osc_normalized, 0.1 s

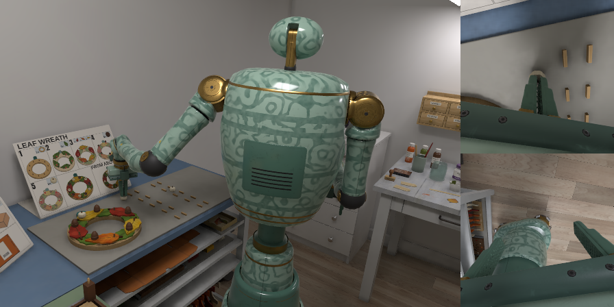R 362 -196 789, 0 0 -100, 0 -100 0, 110. L 88 637 845, 0 0 -100, 69 -73 0, 4. Base. Camera -1131 -106 1530, 92 22 -33, 25 -97 6

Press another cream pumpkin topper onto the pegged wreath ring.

[0.000, 0.000, 0.000, 0.000, 0.000, 0.000, -1.00, -0.028, -0.009, 0.103, 0.000, 0.000, 0.000, 0.98, 0.000, 0.000, 0.000]
